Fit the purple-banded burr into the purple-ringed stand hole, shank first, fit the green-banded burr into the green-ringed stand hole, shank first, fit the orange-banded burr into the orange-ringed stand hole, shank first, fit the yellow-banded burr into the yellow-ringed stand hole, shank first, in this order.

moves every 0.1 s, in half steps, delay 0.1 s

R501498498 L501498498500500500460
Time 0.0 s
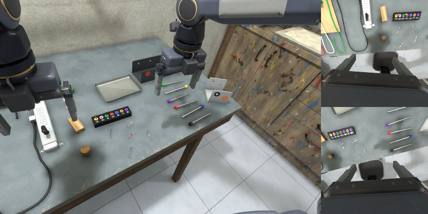C546 R524586352500600500592500539110e582501305 L450580307500600500592500539110e465495234

L506506511500504500460
L513518531500512500460
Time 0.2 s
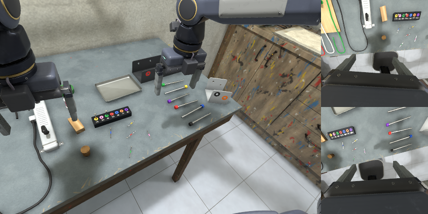C546 R524586352500600500592500539110e582501305 L450580307500600500592500539110e465495234

L521534557500518500500
L528546577500524500500
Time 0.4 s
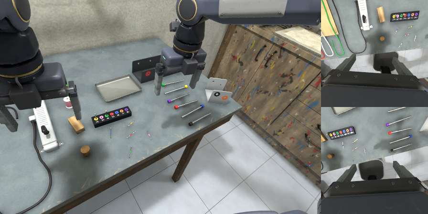C546 R524586352500600500592500539110e582501305 L452584313500600500595500532098e464497241

L532552588502524501460
L534556593502522501460
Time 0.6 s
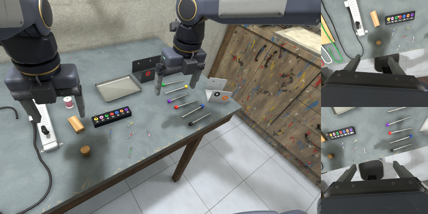C546 R524586352500600500592500539110e582501305 L454588320500600499597500525076e464499245

L533558592502520501461
L531558591502518501500
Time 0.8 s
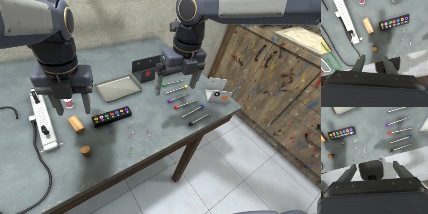C546 R524586352500600500592500539110e582501305 L458594330500600499598500518047e464503255

L532560589502516501500
L532564588502516501500
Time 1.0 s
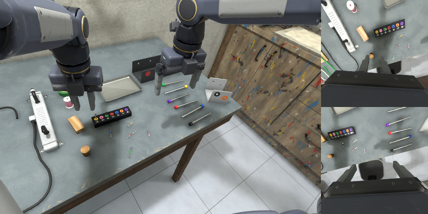C546 R524586352500600500592500539110e582501305 L462602342500600500599500510030e465512270

L528566582502514501500
L527570574502512501500
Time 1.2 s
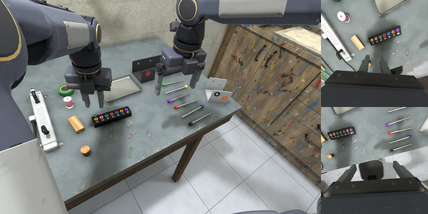C546 R524586352500600500592500539110e582501305 L464607348500600500600500506030e466516274

L521564557502508501500
L513552536502506501500
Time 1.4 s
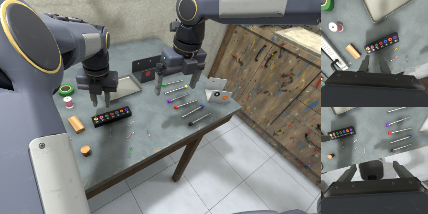C546 R524586352500600500592500539110e582501305 L467615356500600499600500502030e467524282

L506532518
hold
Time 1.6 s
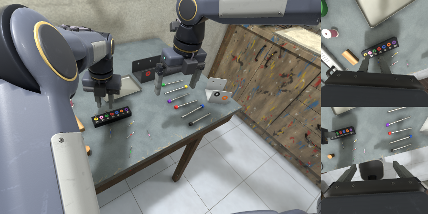C546 R524586352500600500592500539110e582501305 L468621359500600500600500500030e469530287

hold
L501498498
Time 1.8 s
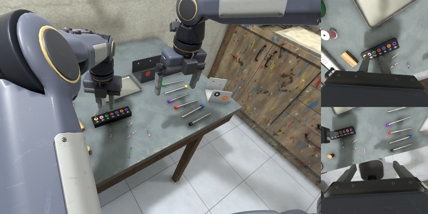C546 R524586352500600500592500539110e582501305 L468621360499600500600501500030e469530288

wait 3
L500498496
hold
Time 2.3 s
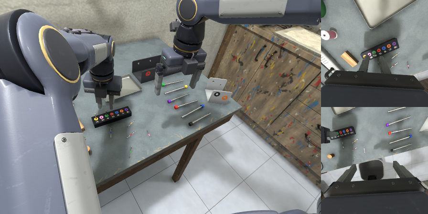C546 R524586352500600500592500539110e582501305 L468621360499600500600501500030e469530288

hold
L501498498
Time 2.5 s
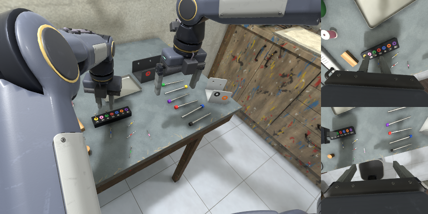C546 R524586352500600500592500539110e582501305 L468621359499600500600501500030e469530287

hold
L501500498
L500512500
L500524500501500498487
